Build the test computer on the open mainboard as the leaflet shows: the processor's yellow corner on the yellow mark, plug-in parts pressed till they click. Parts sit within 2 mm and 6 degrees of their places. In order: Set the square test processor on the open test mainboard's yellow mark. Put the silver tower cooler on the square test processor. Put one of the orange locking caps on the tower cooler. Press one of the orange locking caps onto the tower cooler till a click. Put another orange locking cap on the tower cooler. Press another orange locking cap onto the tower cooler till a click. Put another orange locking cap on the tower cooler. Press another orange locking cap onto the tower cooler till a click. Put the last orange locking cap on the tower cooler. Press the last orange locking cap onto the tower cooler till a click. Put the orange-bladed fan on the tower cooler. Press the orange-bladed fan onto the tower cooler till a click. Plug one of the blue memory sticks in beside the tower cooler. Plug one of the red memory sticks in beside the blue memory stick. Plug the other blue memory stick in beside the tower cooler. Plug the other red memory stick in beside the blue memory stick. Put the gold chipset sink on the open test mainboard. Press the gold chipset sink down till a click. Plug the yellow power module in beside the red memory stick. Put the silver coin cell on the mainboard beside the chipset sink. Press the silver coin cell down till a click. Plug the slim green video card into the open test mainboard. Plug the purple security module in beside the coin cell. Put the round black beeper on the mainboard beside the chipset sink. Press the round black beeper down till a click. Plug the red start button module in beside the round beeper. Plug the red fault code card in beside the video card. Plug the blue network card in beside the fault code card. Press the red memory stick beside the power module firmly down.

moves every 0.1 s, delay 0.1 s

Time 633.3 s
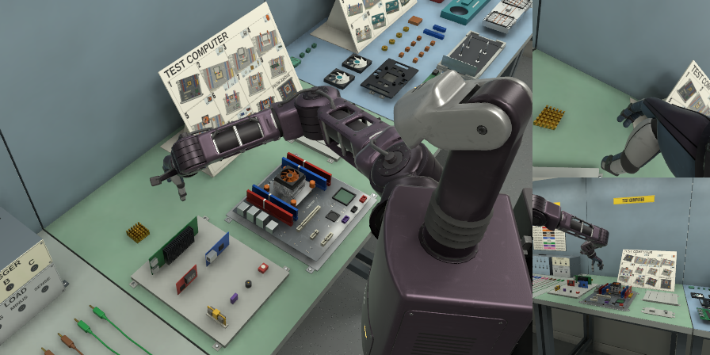C546 R447734467500600499452501588054t513506604i520572605m505573605r492534556l482533550e524674458

R454522478501481501500
R465531483501485501500e470513474
R480534490500490501500
R492529496500494501500
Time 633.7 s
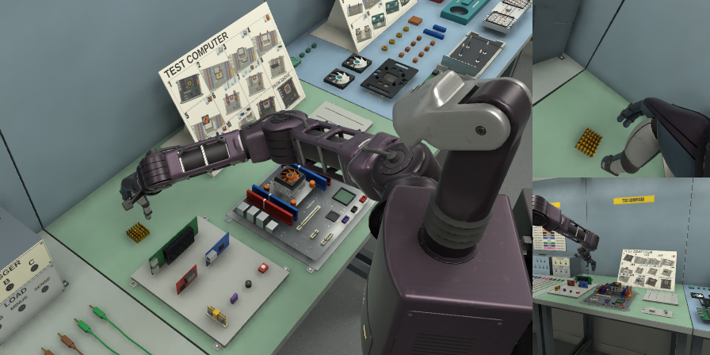C546 R428740459501600500432500573054t513506604i520572605m505573605r492534556l482533550e509680447

R500520499500497500500
hold
hold
R502500499
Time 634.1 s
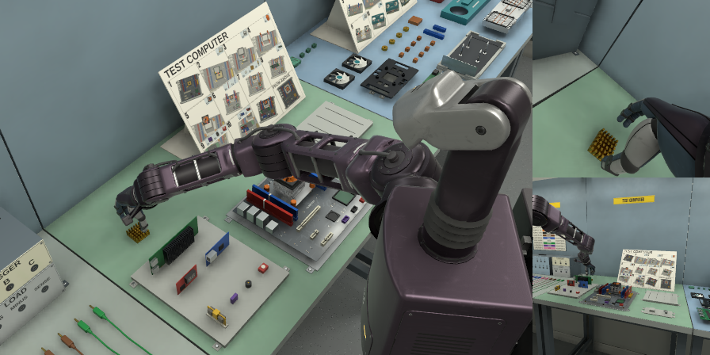C546 R424750457500600500426500567054t513506604i520572605m505573605r492534556l482533550e506683442

hold
R501503499
R501511498
R502517497500499500500
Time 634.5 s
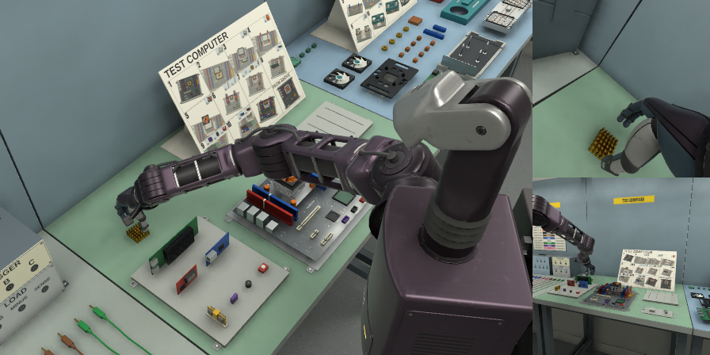C546 R425751457500600500426500567054t513506604i520572605m505573605r492534556l482533550e506683442

R502517498
R501512499
hold
R501501499
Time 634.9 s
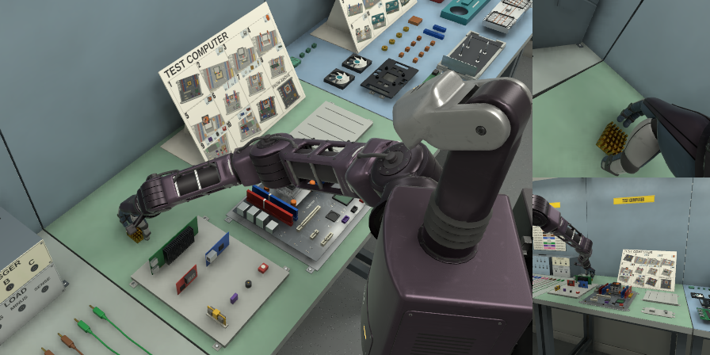C546 R425758457500600500425500566054t513506604i520572605m505573605r492534556l482533550e505686439

hold
hold
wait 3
R501498500
hold
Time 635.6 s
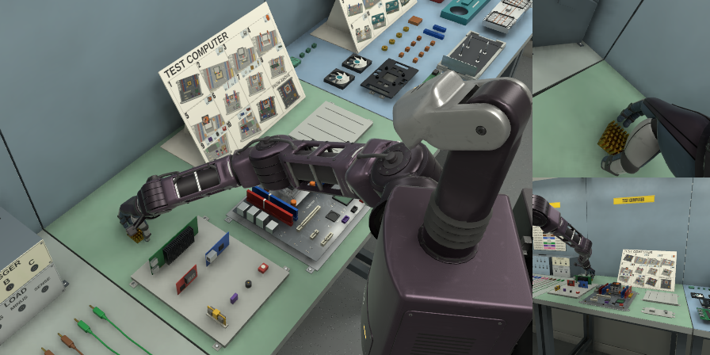C546 R425758457500600500425500567054t513506604i520572605m505573605r492534556l482533550e505687439

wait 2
Rt500507500i500494500m500495500
hold
Rm500495500
Rt500505500i500495500m500495500
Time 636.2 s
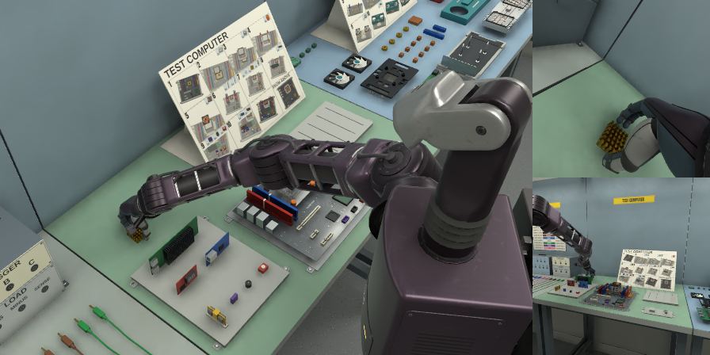C546 R425758457500600500425500567045t513510604i520568605m505569605r492534556l482533550e505686439

Rt500504500i500495500m500495500
Ri500495500m500495500
Rt500504500i500495500m500495500
Rt500499500i499500500m500495500
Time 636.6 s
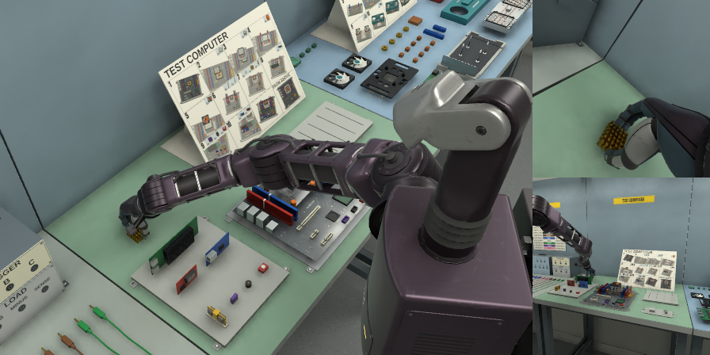C546 R425758457500600500425500567036t513514604i520563605m505564605r492534556l482533550e505686439

Rt500505500i499498500m500499500
Rt501512498i499495499m500496499r500500498l501500498
Rt501520496i499491498m500494497
Rt501518496m500493497r500500497
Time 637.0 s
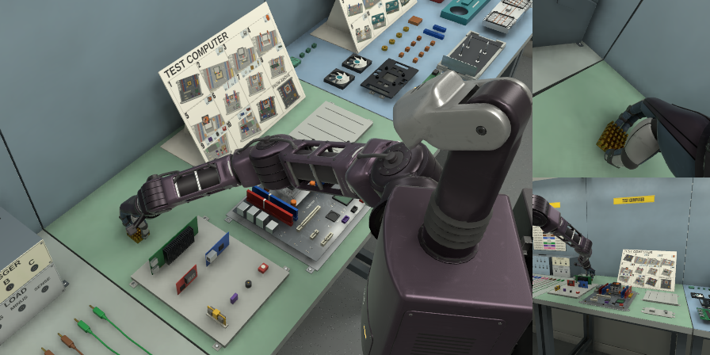C546 R425758457500600500425500567034t513515604i520562605m505562605r492534555l482533549e505686439

R503495498500497500500t501519496i499490498m500491497l501500498
R508483496500490501500r500500498
R515473494500481501500r500500498l500500498
R521470493500471500500r499500498l500500498
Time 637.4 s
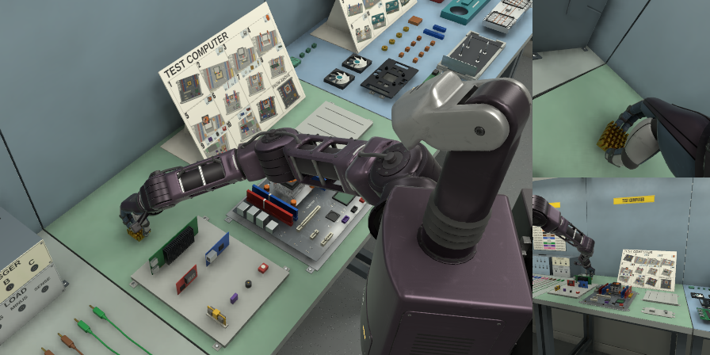C546 R427754456500600500419500559033t513516604i520562605m505562605r492534552l483533547e507685442

R524473491500464500500
R523474491500460500500r500500498l500500498
R522475491500460500500
R522475491500460500500
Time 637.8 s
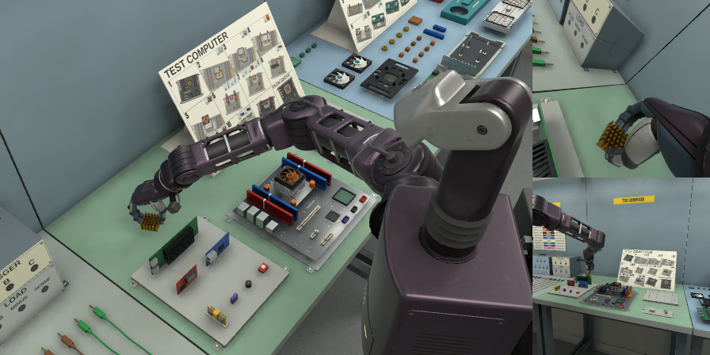C546 R436743453500600500401500513033t512516604i520562605m505562605r492534550l482533545e520676455

R522474491500462500500r500501498l500501499
R522475491499467500500
R517480492499476500500
R509489495499487500500
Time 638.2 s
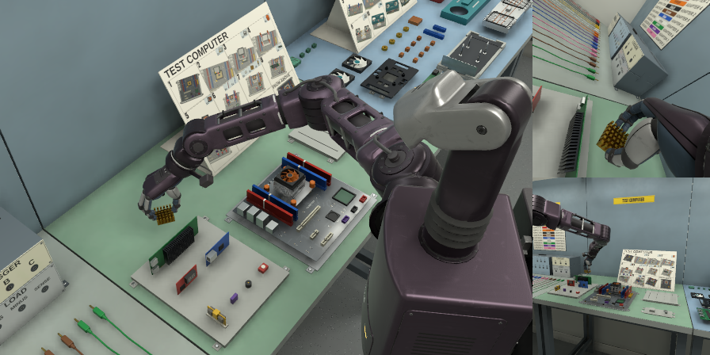C546 R445734450500600500407500464033t512516604i520562605m505562605r492535548l482534543e528669461

hold
R500499499t502519496r499501499l500501500
hold
hold
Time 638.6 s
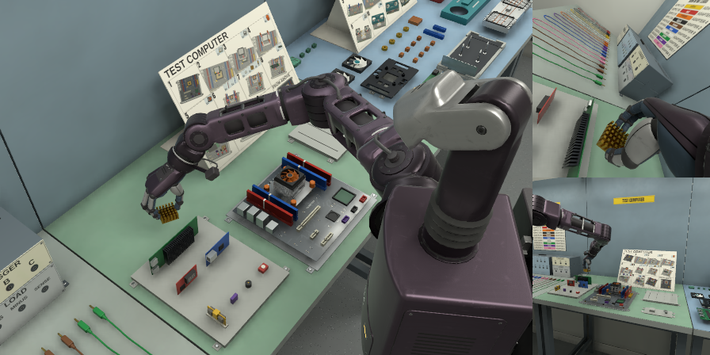C546 R446732450500600500409500458033t513516604i520562605m505562605r492535547l482534543e529668462

B500500495
B500500485
R501499499 B500500473
B500500461
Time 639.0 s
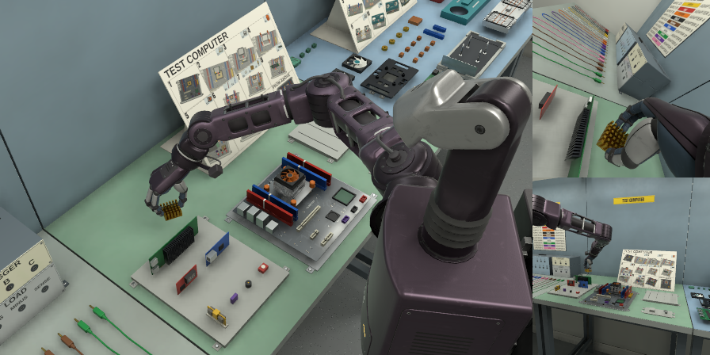C546 R449732453500600500408500461033t513516605i520562605m505562605r491536547l482535543e531668462

B500500450
B500500441
B500500434
B500500428
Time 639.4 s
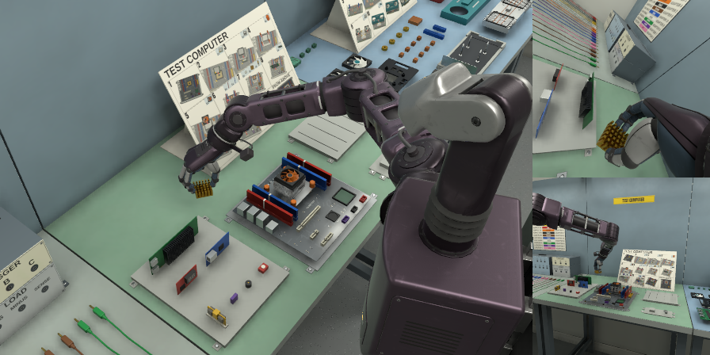C546 R464732468500600500404500473033t513516605i520562605m505562605r491536547l482535543e548668466

B500501425
B500501424
B500500424
B500500427
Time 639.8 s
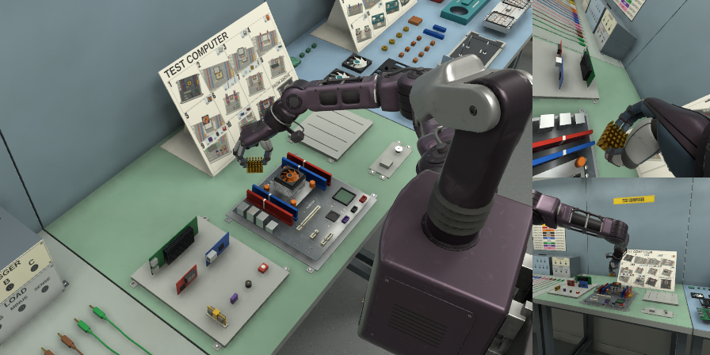C546 R497732488500600500400500498033t513516605i520562605m505562605r491536547l482535543e575668466

B500500431
B500500438
B500500447
B500500456
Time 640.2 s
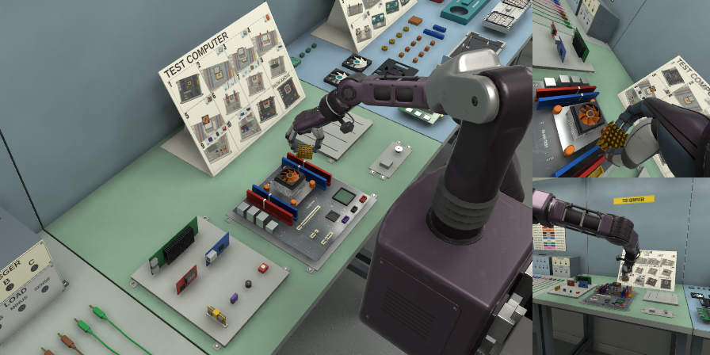C546 R527732499499600500402499518033t513516605i520562605m505562605r491536547l482535543e599668461

B500500468
B500500480
hold
hold
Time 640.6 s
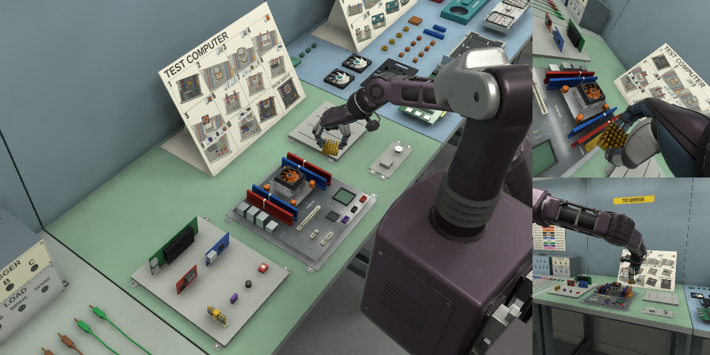C546 R540732501499600500404499527033t513516605i520562605m505562605r491536547l482535543e611668457

hold
R504506490500487500500 B500500499
R509513480500474500500
R511516477500465500500
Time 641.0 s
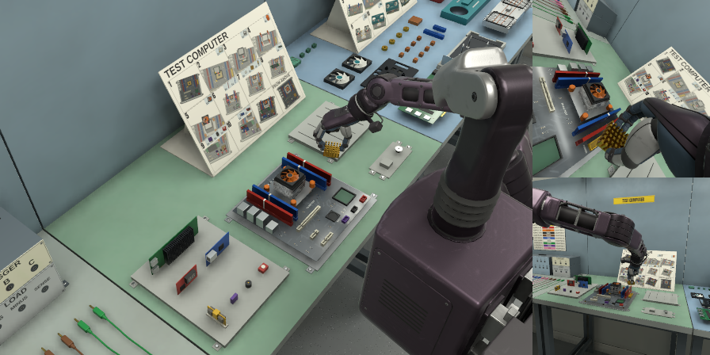C546 R541734499500600500401500515033t513516605i520562605m505562605r491536547l482535543e611668456

R509515478500463500500
R508515479500462500500
R508515480501461500500
R509515479501461500500
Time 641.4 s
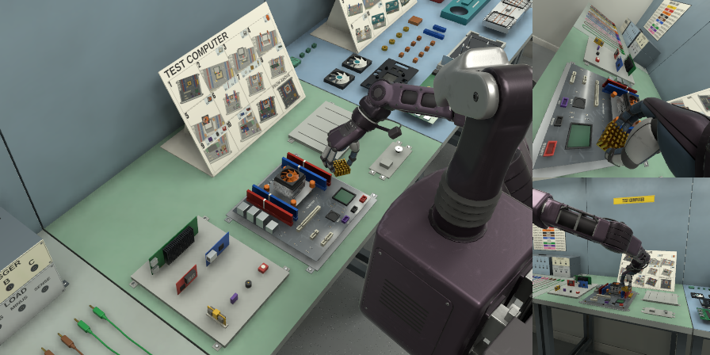C546 R546740490500600500407500463033t513516605i520562605m505562605r491536547l482535543e609673456

R509517479500463499500
R508520482500470499500
R505521488500480500500
R503514494500490500500
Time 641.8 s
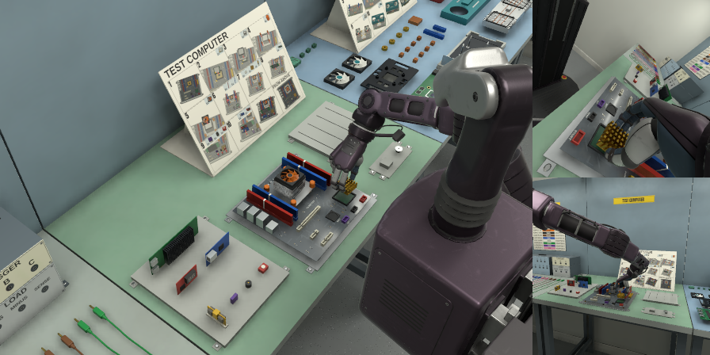C546 R549748483500600500434500425033t513516605i520562605m505562605r491536547l482535543e602678456

R501505497e496499501
hold
hold
hold
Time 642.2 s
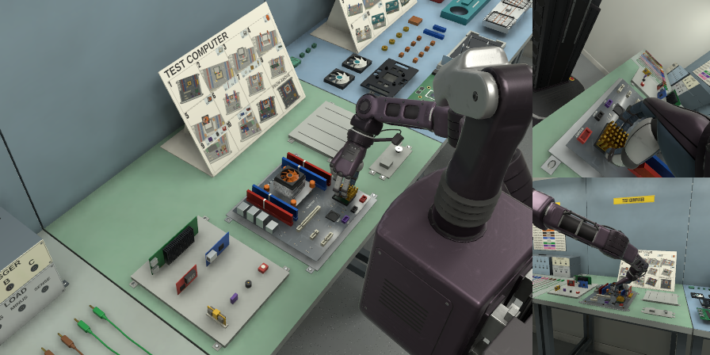C546 R549751482500600500438499421033t513516605i520562605m505562605r491536547l482535543e599679456

R499501499
R498503499
R497504499
R497504499
R498503499
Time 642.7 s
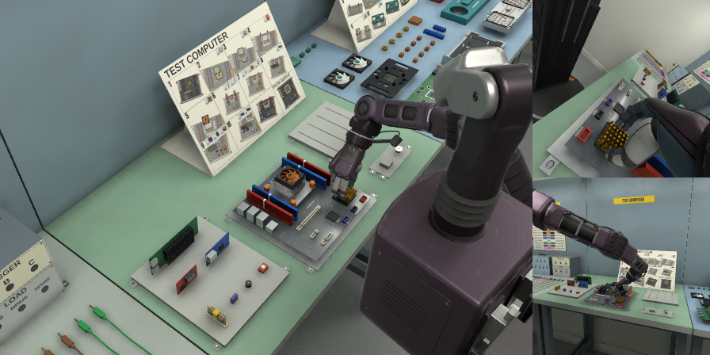C546 R549752482500600499438499421033t513516605i520562605m505562605r491536547l482535543e598680456

R498503498
R497502498
R497502498
R496502499
